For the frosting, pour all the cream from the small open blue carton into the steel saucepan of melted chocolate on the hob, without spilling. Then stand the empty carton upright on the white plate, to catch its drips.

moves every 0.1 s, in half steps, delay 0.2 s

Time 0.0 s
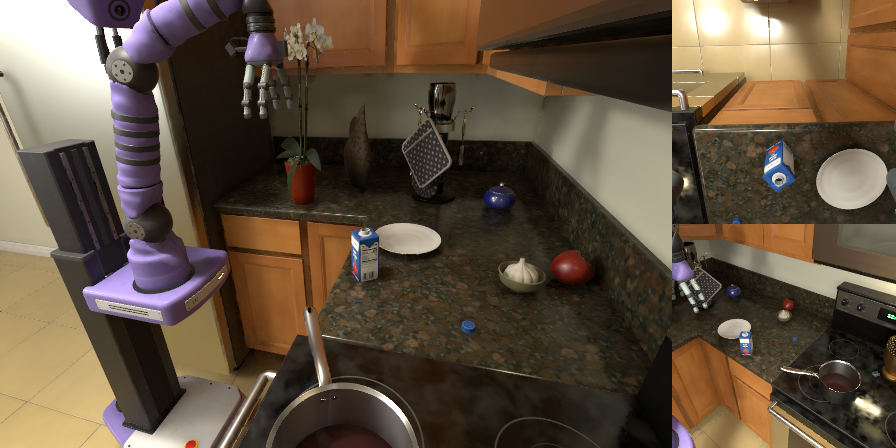C525 R462521454500600500528500596126t518426647i518574647m482574647r482426647e390499453

hold
R505506498499500497500t500506500i500494500m500494500r500506500
R517516494495500496500t500512500i500489500m500489500r500511500
R534536490493502491500t500511500i500489500m500489500r500511500
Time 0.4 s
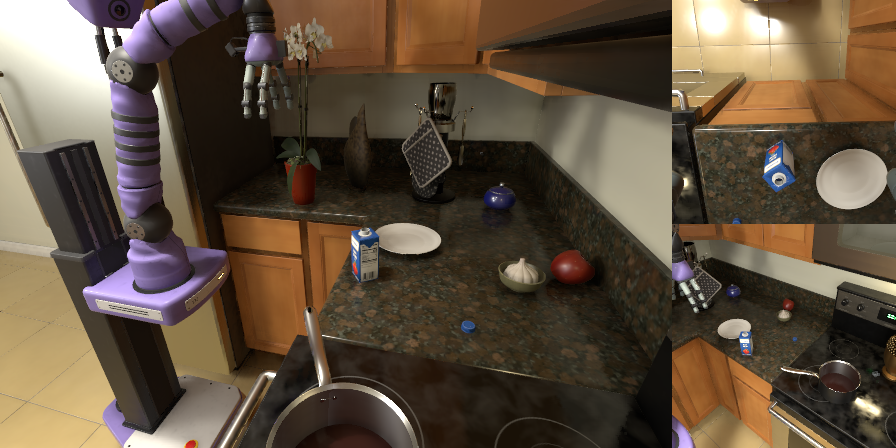C525 R463521454500600500528500596126t518426647i518573647m482573647r482427647e390499453

R554556485489502485500t500509499i500490499m500490499r500510499
R564568481484500481500t500506500i500489500m500489500r500511500
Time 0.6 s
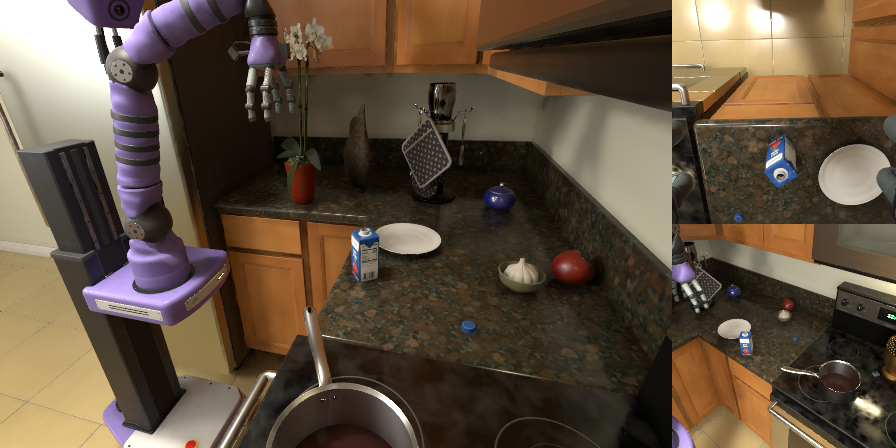C525 R465524453502600498528502596114t518435647i518565647m482565647r482435647e390499453

R570574483481498477500t500505500i500490500m500490500r500510500
R570578483481496473500t500505500i500495500m500495500r500505500
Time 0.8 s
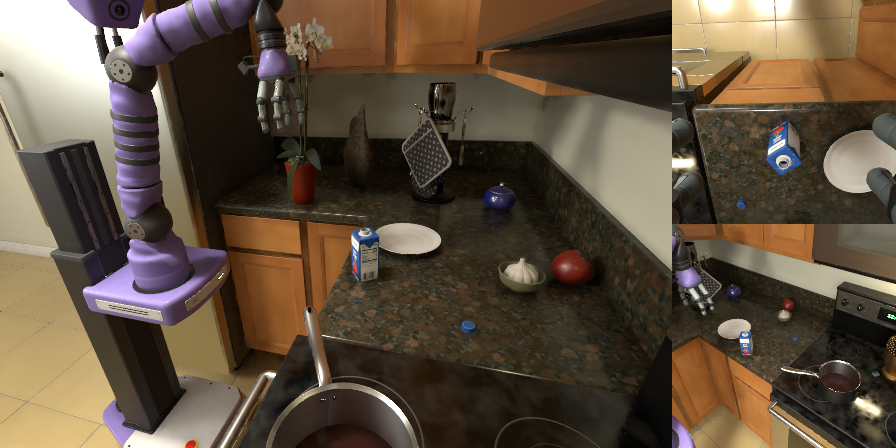C525 R472531451509599493529504596103t518440647i518559647m482559647r482441647e389499454

R567580480480494470500t500507500i500496500m500496500r500504500
R563576478481492468500t500501500i500492500m500492500r500508500
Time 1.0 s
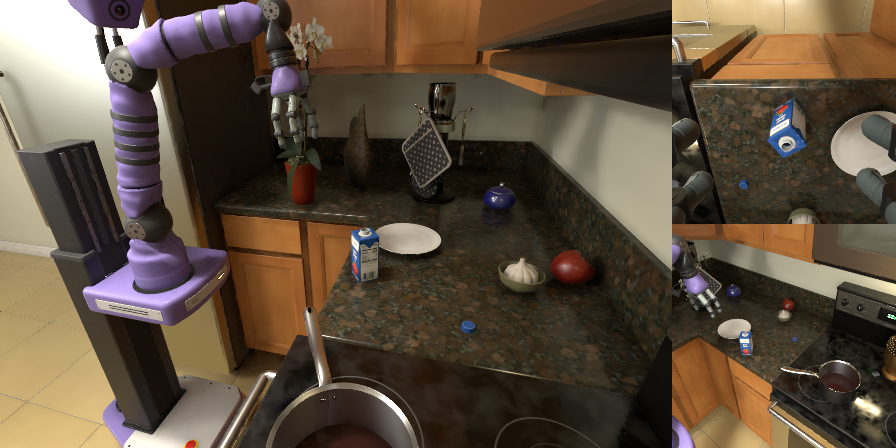C525 R480539449517598486528509596093t518443647i518553647m482553647r482447647e389499454

R559574477484490465500t500513501i500473498m500473498r500527498
R552570474486488464500t500501500i500501500m500501500r500499500
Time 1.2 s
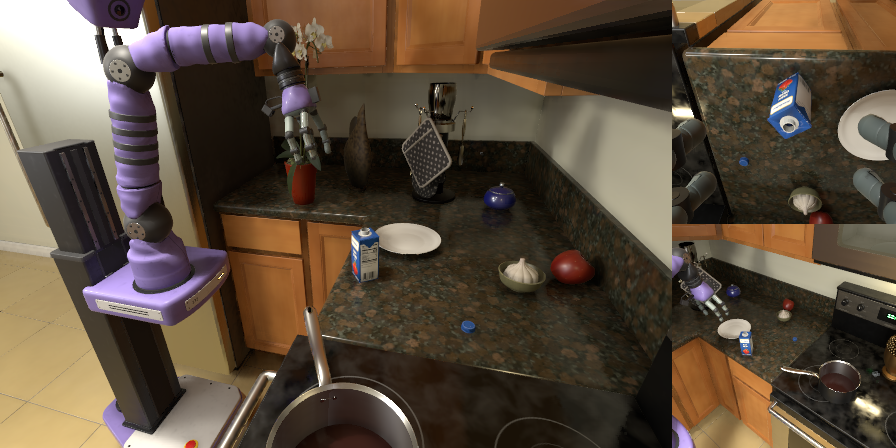C525 R488548447528594479527513595088t518448647i518551647m482551647r482449647e388499454

R544566471488488465500t500500499
R537560472491486464500t500496499i500514500m500514500r500486500
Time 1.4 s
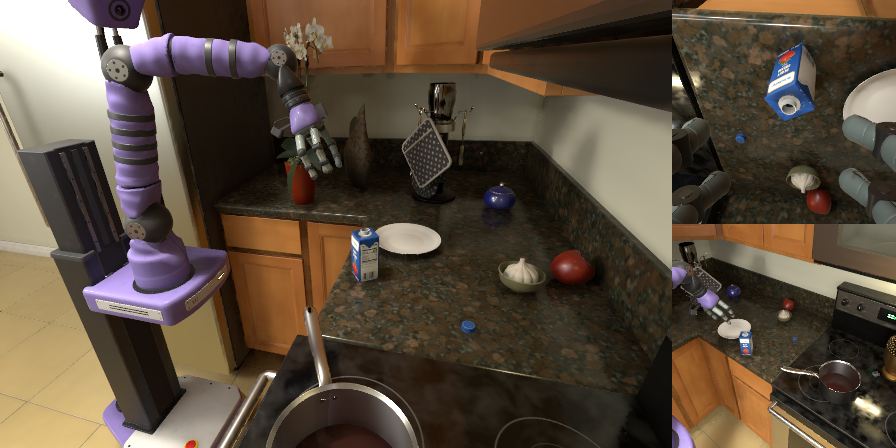C525 R495556444541588476525515596068t518453647i518537646m482537646r482463646e386499454

R528556473493482465500
R518550473496480466500
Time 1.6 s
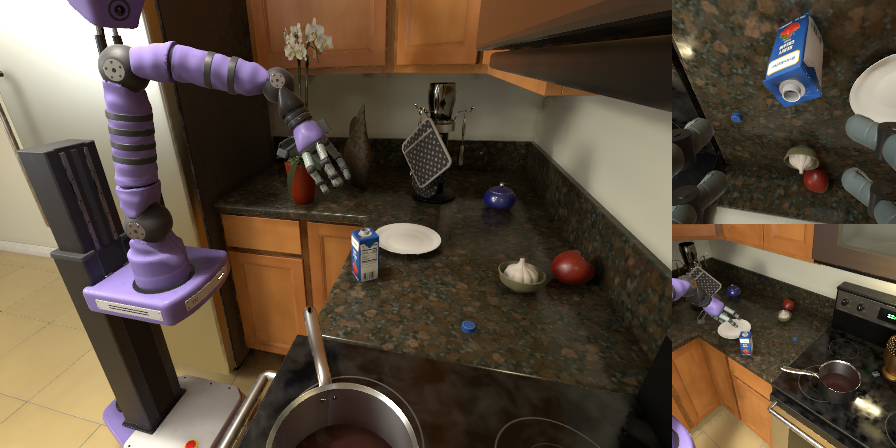C525 R500563441553581475522516596081t518450647i518547647m482547647r482453647e385498454

R512546475501480466500
R506540481504480469500
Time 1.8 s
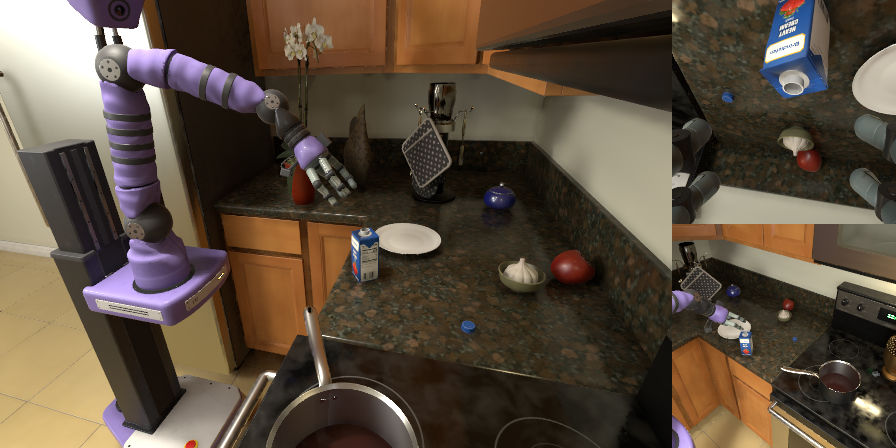C525 R503569438564573477517515597084t518450646i518550647m482550647r482450647e384498454

R500532483504482474500
R498526484505482476500
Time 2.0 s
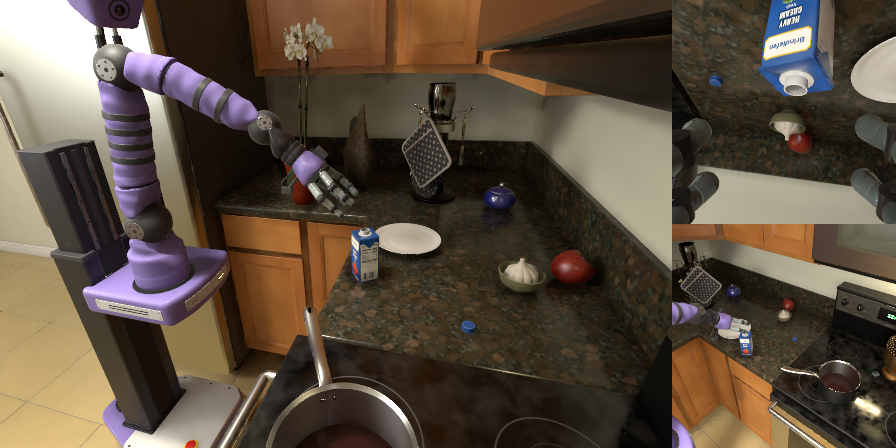C525 R505574436574565483511513599085t518450646i518550647m482550647r482450647e383498454

R495526487507478477500
R493528491509474478500
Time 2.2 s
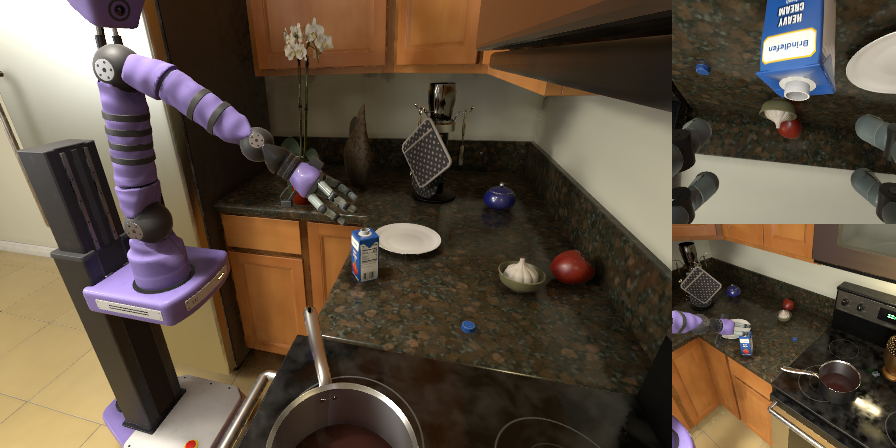C525 R505577434581557489506510599085t518450646i518550647m482550647r482450647e383498453

R493528491511474479500
R493524491512474481500
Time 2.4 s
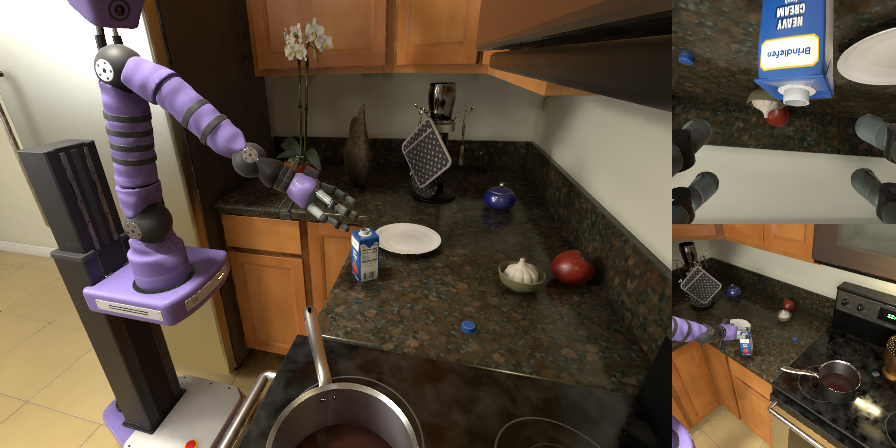C525 R504580433586551499497507600085t518450646i518550647m482550647r482450647e385498451

R494516493510480485500
R495512496506486490500
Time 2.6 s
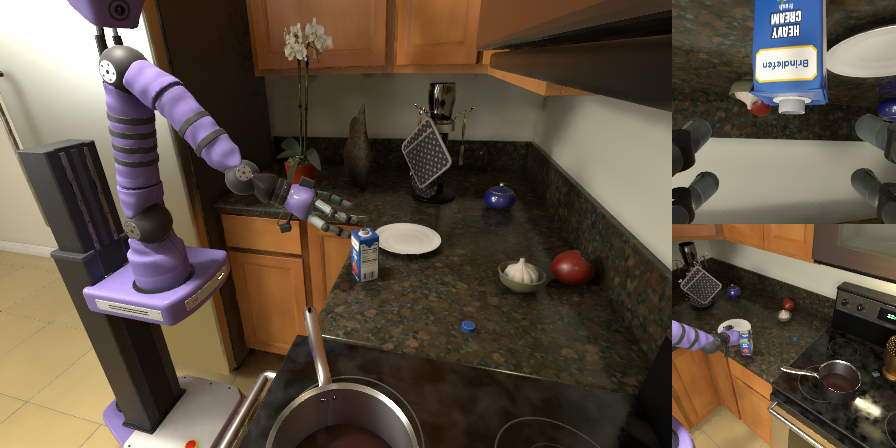C525 R504583432590544509488503599085t518450646i518550647m482550647r482450647e389499449

hold
hold
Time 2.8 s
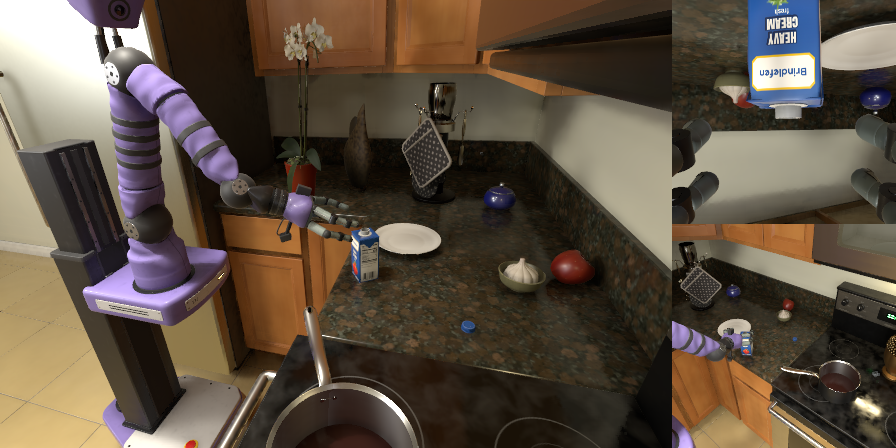C525 R503584432591539517481501598085t518450646i518550647m482550647r482450647e393500446

hold
hold
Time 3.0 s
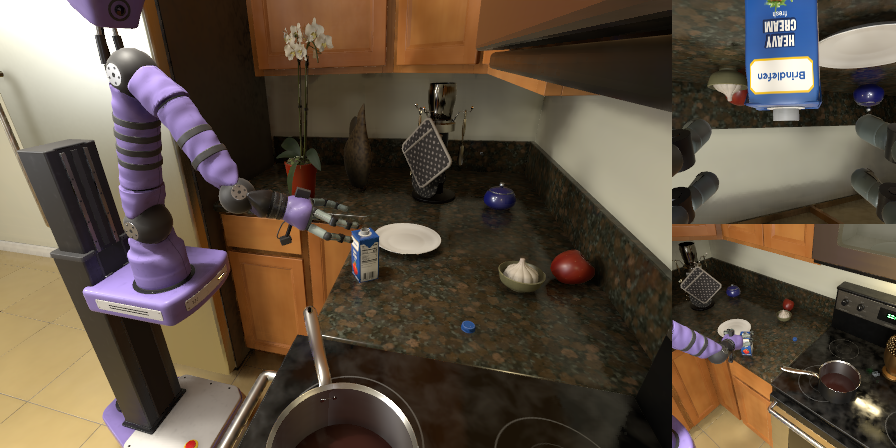C525 R503585432591538519479500598085t518450646i518550647m482550647r482450647e395501445

R510514502
R521532506
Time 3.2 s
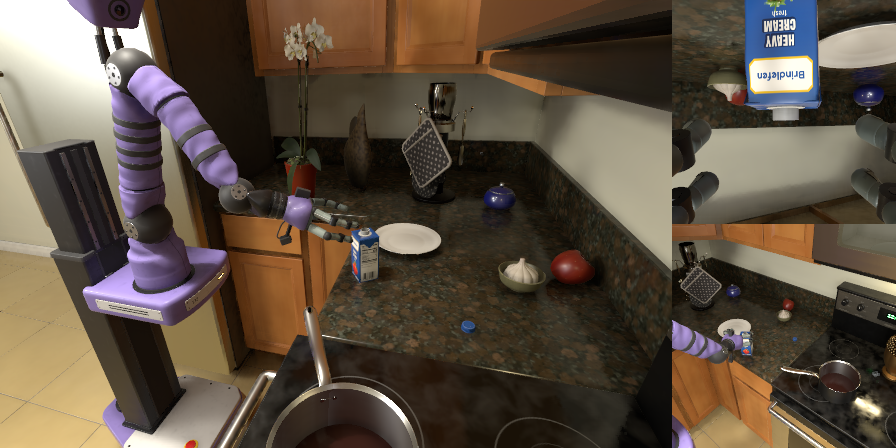C525 R503585432591538519479500598085t518450646i518550647m482550647r482450647e395501445

R529552508502498501500
R531564508
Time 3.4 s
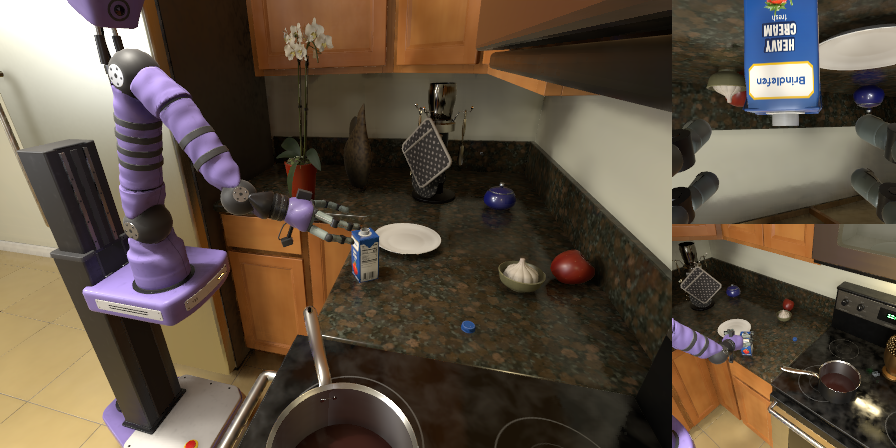C525 R504587432591538519479501598085t518450646i518550647m482550647r482450647e396501444

R529564508
R526552506
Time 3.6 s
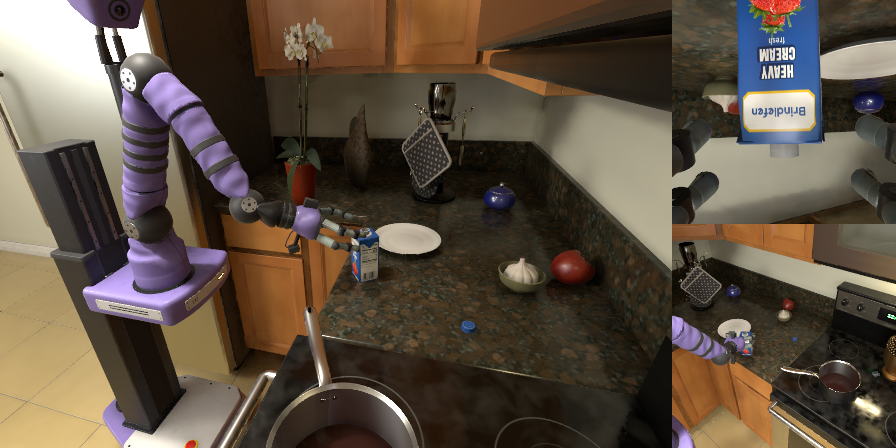C525 R508593433590538520479500598085t518450646i518550647m482550647r482450647e402503442

R520534504
R514520503
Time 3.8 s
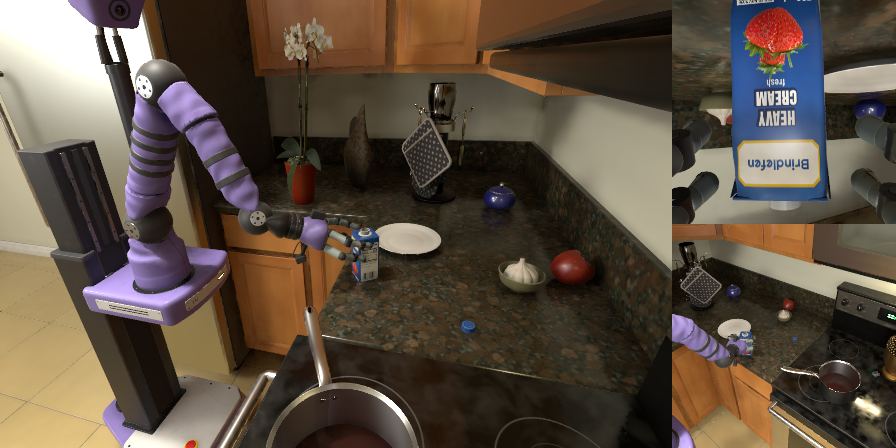C525 R511600434590538520478500598085t518450646i518550647m482550647r482450647e410507440

R506510502
hold
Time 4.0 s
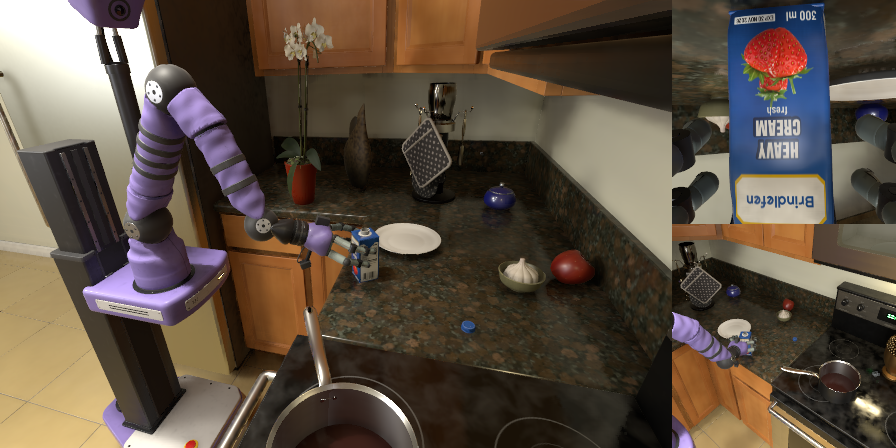C525 R513604435590538520478500598085t518450646i518550647m482550647r482450647e415509439

hold
hold
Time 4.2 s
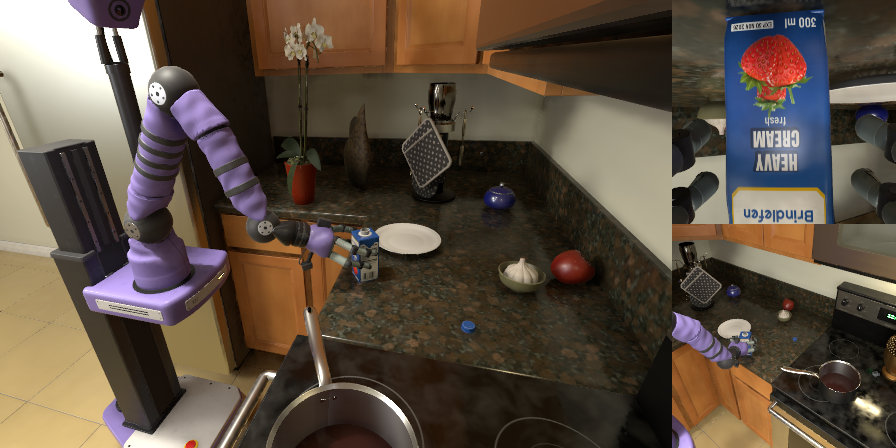C525 R514604435590538520478500598085t518450646i518550647m482550647r482450647e417510438

Rt500505500i500497500m500497500r500503500
Rt500507500i500495500m500495500r500505500
Ri500495500m500495500r500505500
Rt500502500i500495500m500495500r500505500
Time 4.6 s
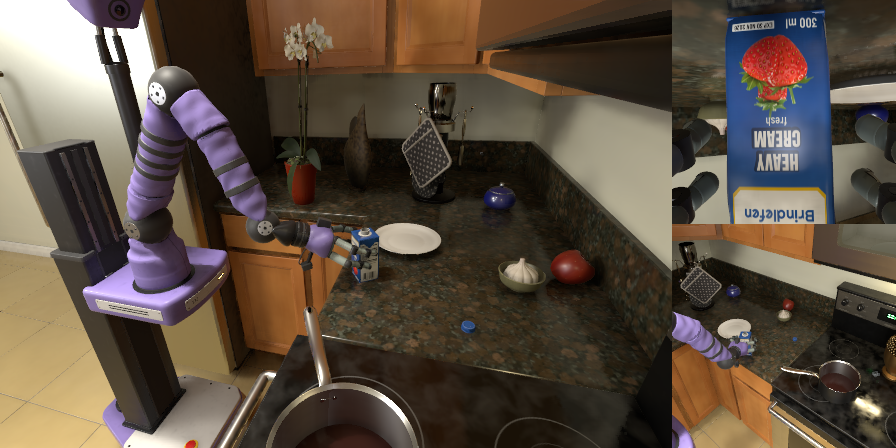C525 R514604435590538520479500598083t518451646i518550647m482550647r482450647e417510438

Ri500495500m500495500r500505500
Ri500495500m500495500r500505500
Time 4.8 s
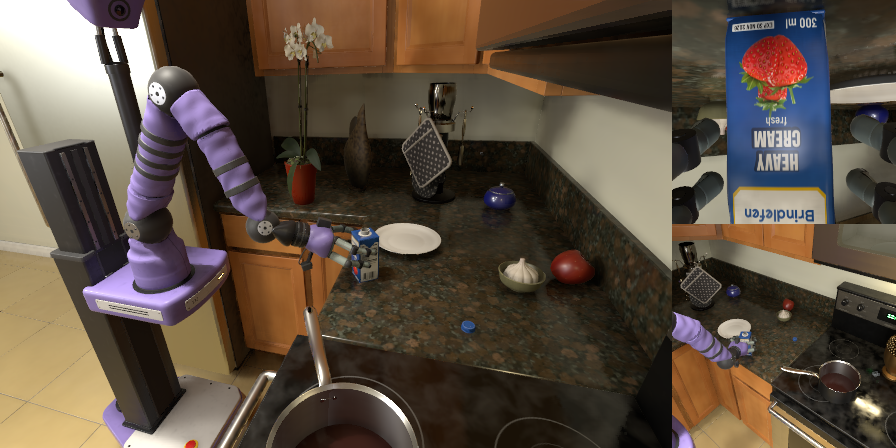C525 R514604435590538520479500598075t518456646i518547646m482547646r482453646e417510438

Rt500504500i500495500m500495500r500505500
Rt500505500i500495500m500495500r500505500
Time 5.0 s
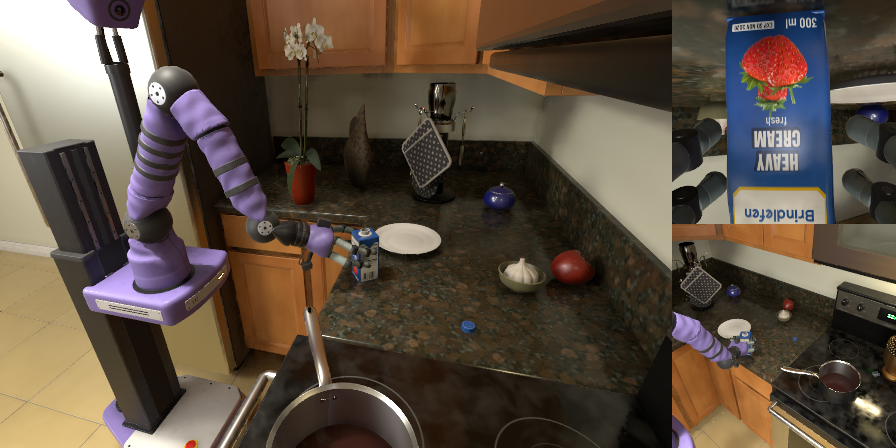C525 R514604435590538520479500598072t518456646i518544646m482544646r482456646e417510438

Rt500505500i500495500m500495500r500505500
Rt500505500i500495500m500495500r500505500
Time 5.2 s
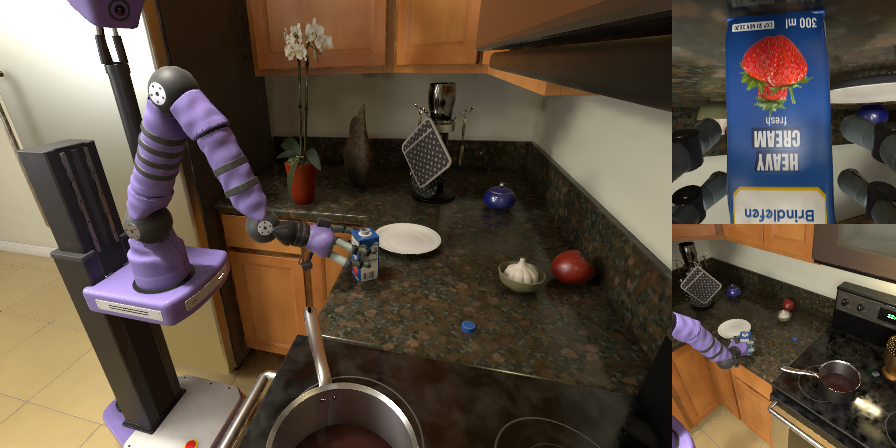C525 R514604435590538520479500598068t518456646i518541646m482541646r482459646e417510438

Rt500505500i500495500m500495500r500505500
Rt500505500i500495500m500495500r500505500
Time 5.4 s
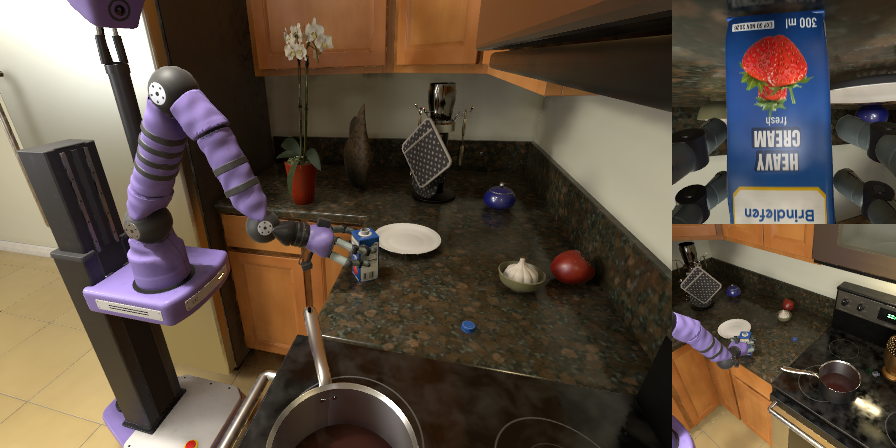C525 R514604435590538520479500598062t518460646i518538647m482538647r482462647e417510438

Rt500505500i500495500m500495500r500505500
Rt500499500i500499500m500501500r500501500
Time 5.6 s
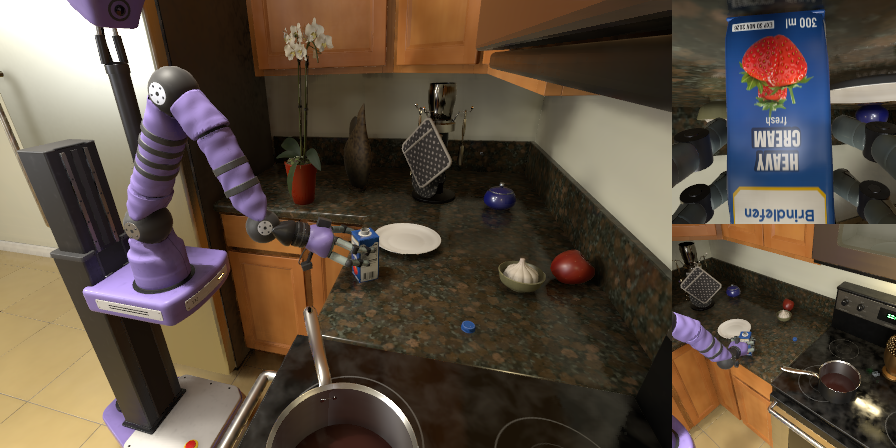C525 R514604435590538520479500598056t518463647i518535647m482536647r482465647e417510438

Rt500505499i500492499m500492499r500507499
Rt500511498i500485497m500484497r500515497
R500498500t500516497i500479495m500478495r500521495
R500488500
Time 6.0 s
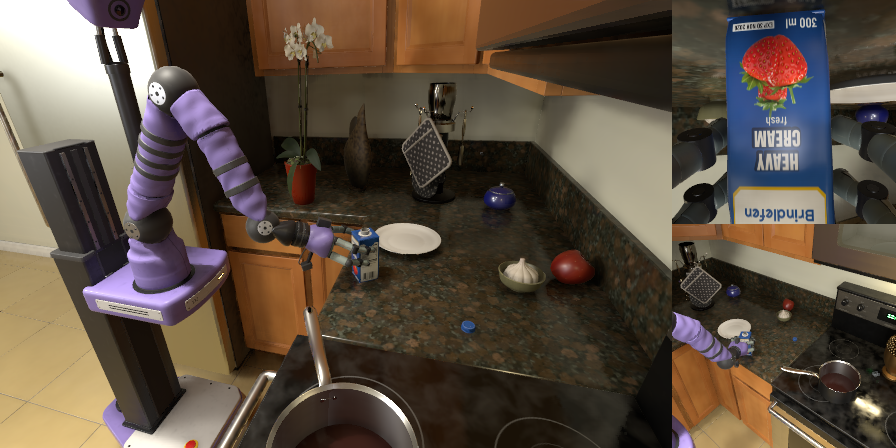C525 R514604435590538520478500598053t518464647i518534647m482535647r482466647e417510438

R499474497t500514497
R499454487501502498500
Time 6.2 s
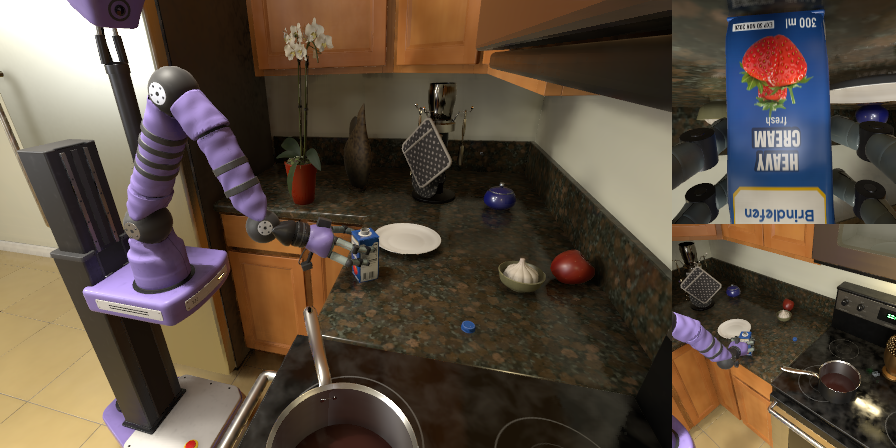C525 R514604435590538520478500598050t518466646i518532647m482533647r482468646e416510439

R499438471503506497500
R497434454510514496500
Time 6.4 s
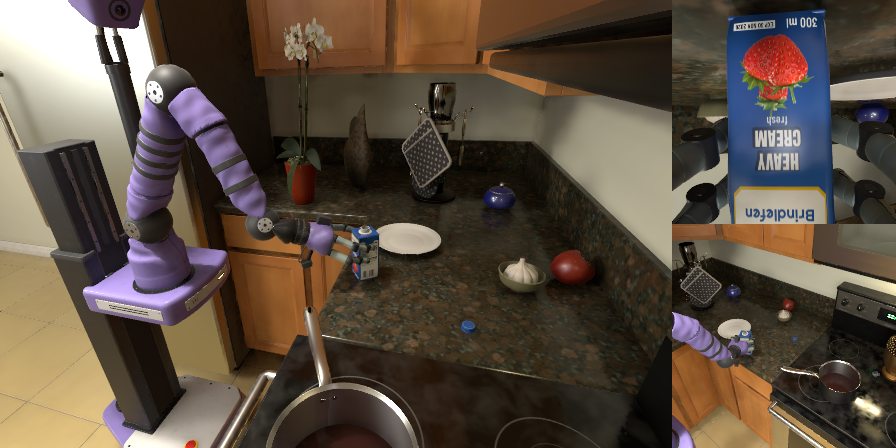C525 R514602435590538520478500598050t518466647i518532647m482533647r482468646e414509439

R496440440516520493500
R496450431519524490500
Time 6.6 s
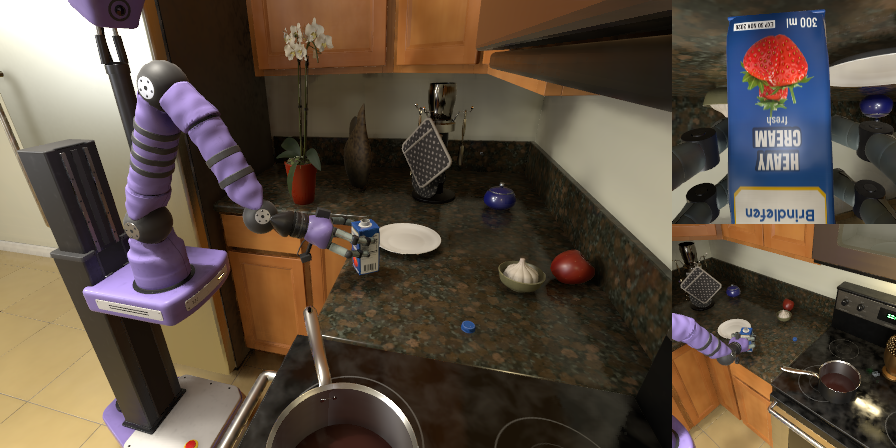C525 R514595431591537519481499598050t518466646i518532647m482533647r482468646e410506440

R496458425521526491500
R495462416521526491500
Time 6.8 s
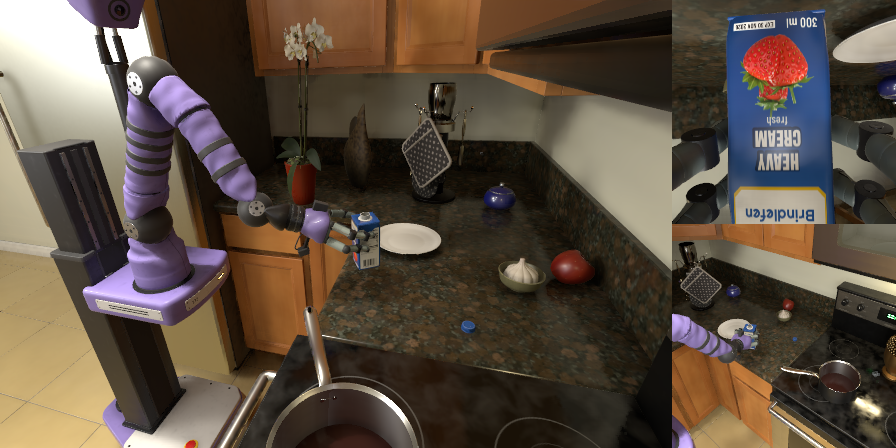C525 R513589425593534514488493599050t518466646i518532647m482533647r482468646e406505440

R496466410521526491500
R497472406518526492500
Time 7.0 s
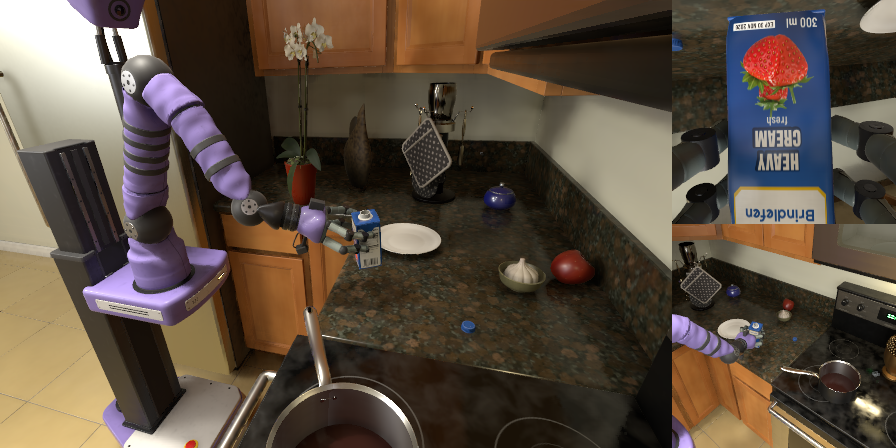C525 R513584416595530507497485599050t518466646i518532647m482533647r482468646e404504439

R495478405518524492500
R496482403518522492500
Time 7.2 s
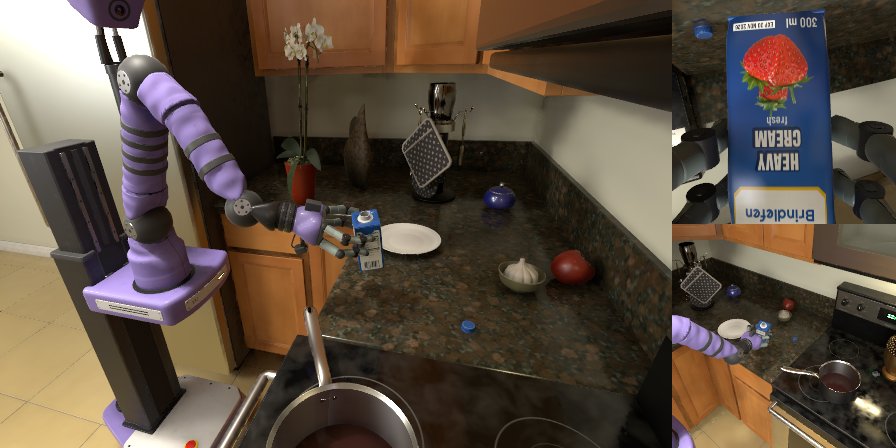C525 R513580406596527500507477597050t518466646i518532647m482533647r482468646e403504438

R494484403516522493500
R496488403516522493500
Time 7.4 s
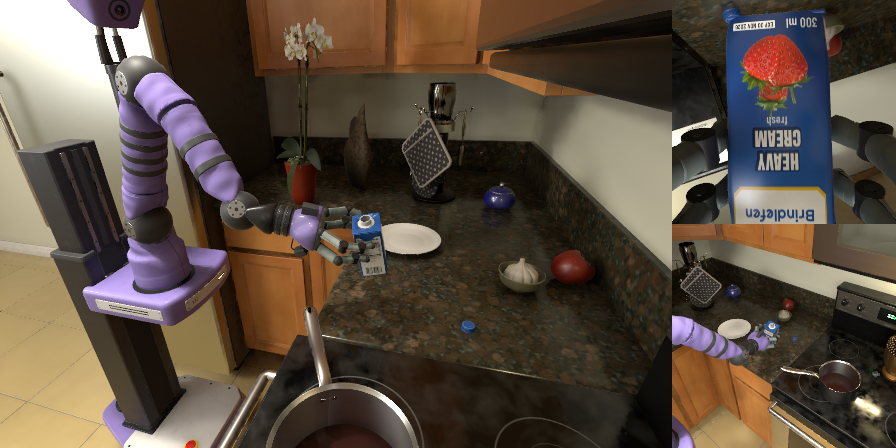C525 R513578395597524492515470594050t518466646i518532647m482533647r482468646e403505435

R496488403516522492500
R495492401516522492500
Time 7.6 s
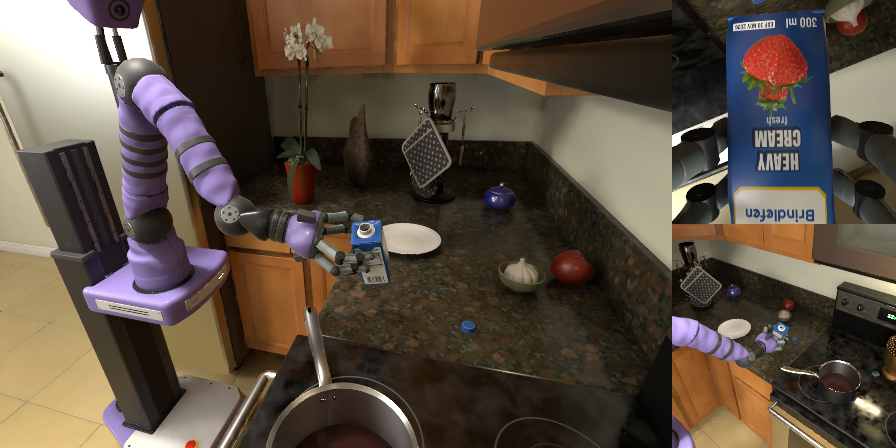C525 R512576384596523486522464591050t518466646i518532647m482533647r482468646e405506433

R494494403516522493500
R494496403516522493500
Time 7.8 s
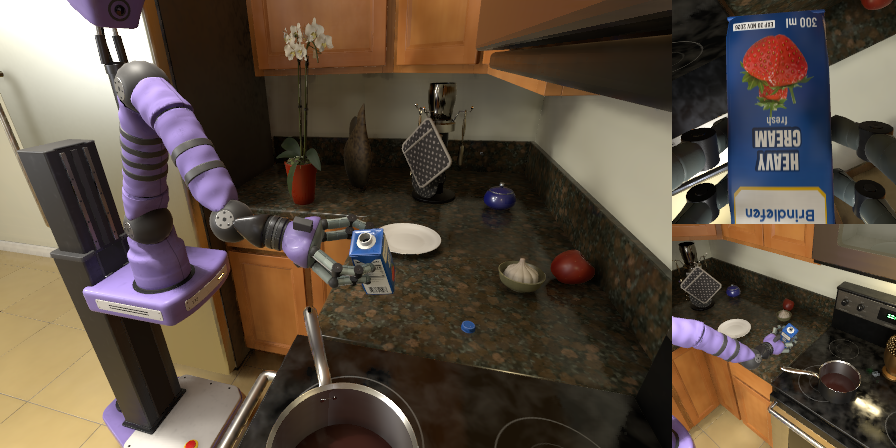C525 R512575373596521479528457586050t518466646i518532647m482533647r482468646e406507429

R496498403516520493500
R497500402515518495500
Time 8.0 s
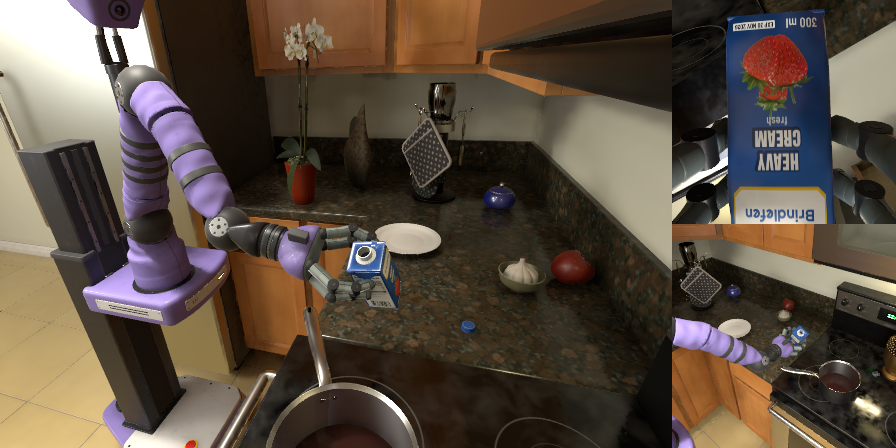C525 R511574362594520473534451581050t518466646i518532647m482533647r482468646e408509426

R496502403513518495500
R496504403514518493500
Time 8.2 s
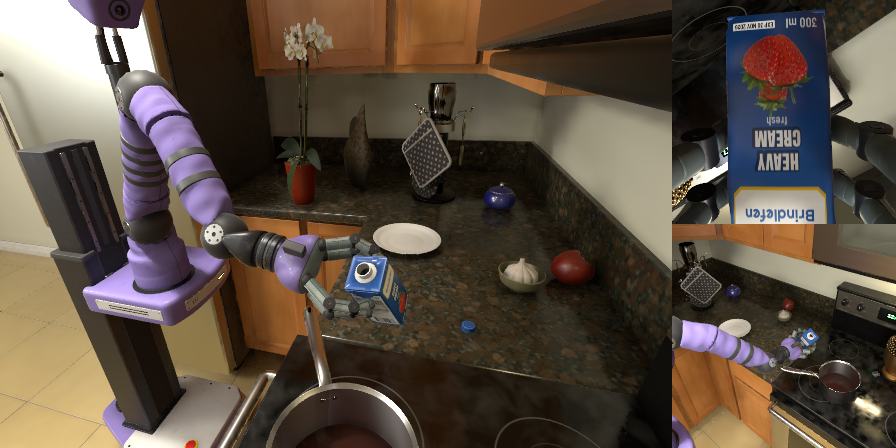C525 R511574351592520467538446575050t518466646i518532647m482533647r482468646e410512421

R496504410513518495500
R495504429510514496500
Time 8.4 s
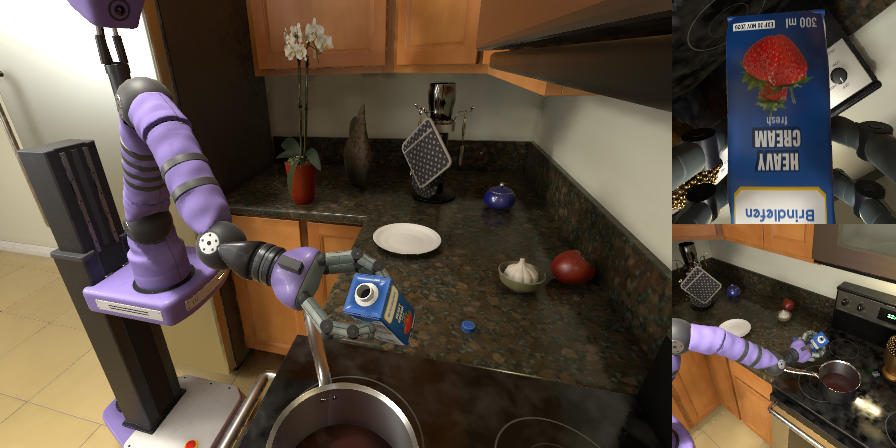C525 R511575339590520462542441569050t518466646i518532647m482533647r482468646e411515417

R497502455506508496500
R498500478
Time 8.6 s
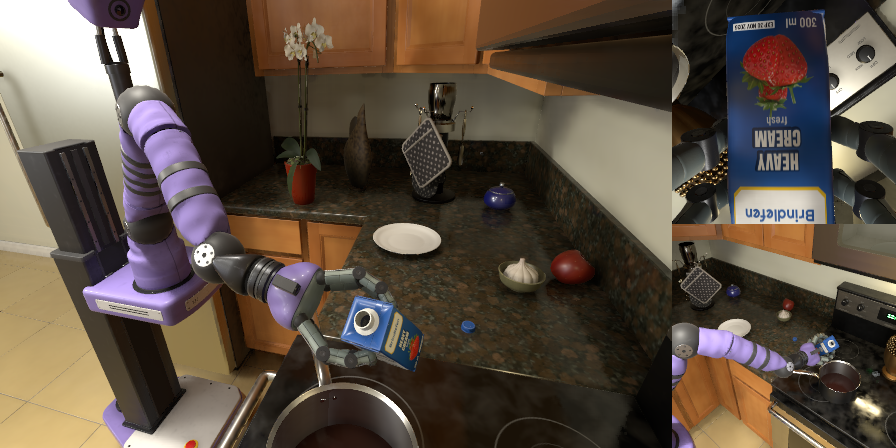C525 R511575329588521457546437563050t518466646i518532647m482533647r482468646e413518412

R500498494500502500500
hold
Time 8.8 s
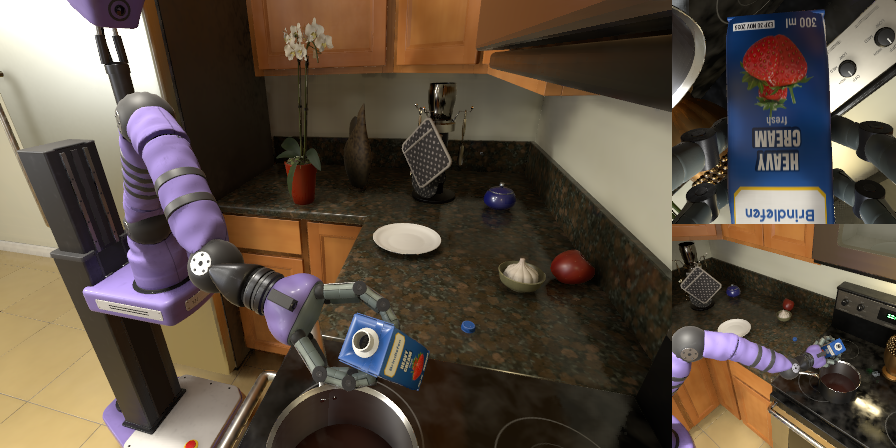C525 R510576323587521455547435560050t518466646i518532647m482533647r482468646e414520409

R499498502
hold
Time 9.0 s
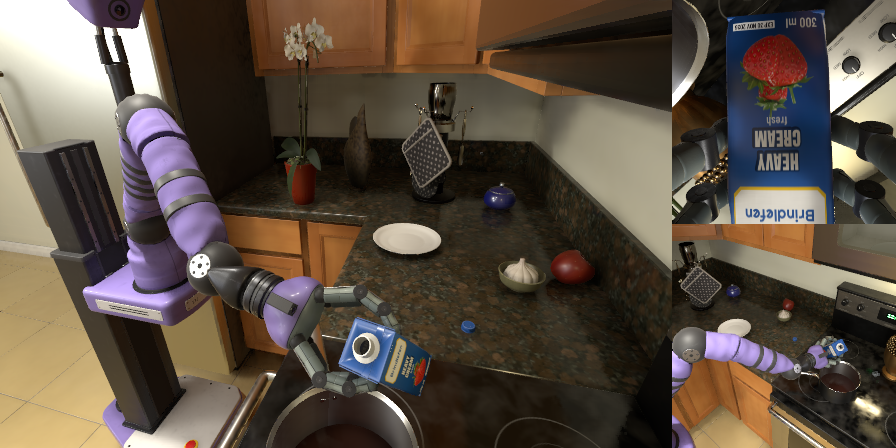C525 R510576322587521454547434559050t518466646i518532647m482533647r482468646e414520409

hold
R499498502
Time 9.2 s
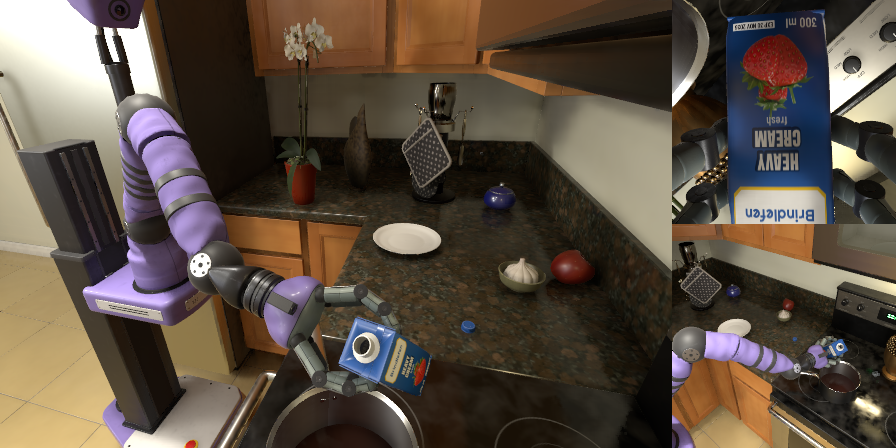C525 R510576322586521454547435559050t518466646i518532647m482533647r482468646e414520409

hold
hold
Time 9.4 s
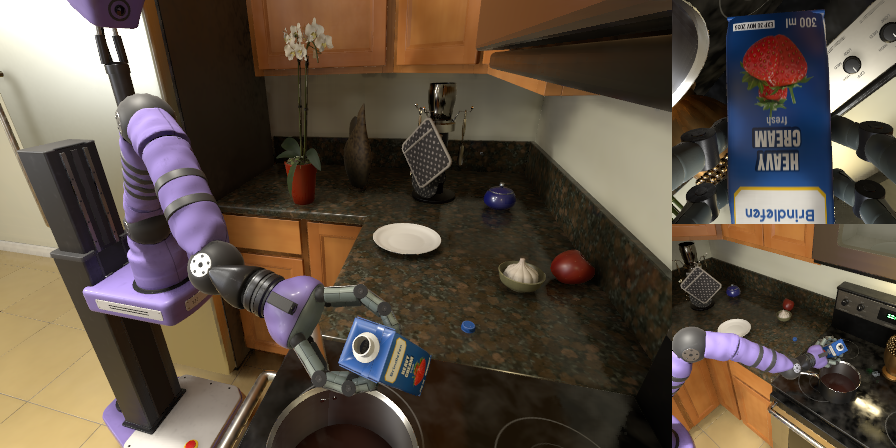C525 R510576322586521454547435559050t518466646i518532647m482533647r482468646e414520409

R501500503507502494500
R504502506513504488500
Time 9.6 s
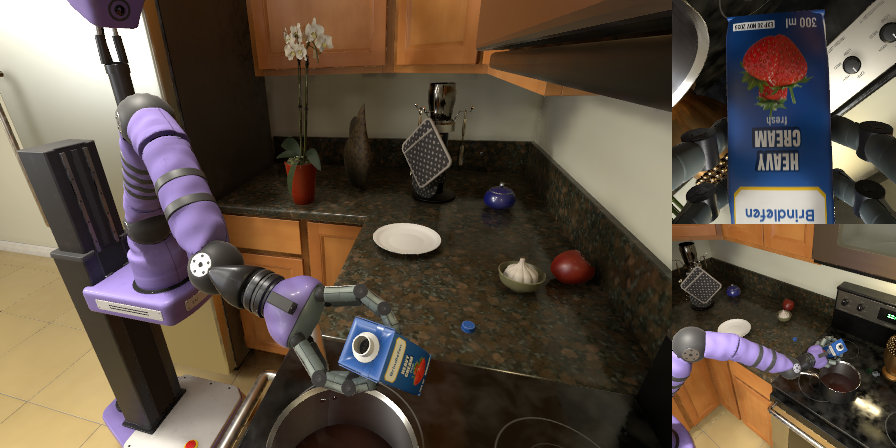C525 R510576323586521454547435559050t518466646i518532647m482533647r482468646e414520409

R506508507521504485500
R506512507527506481500
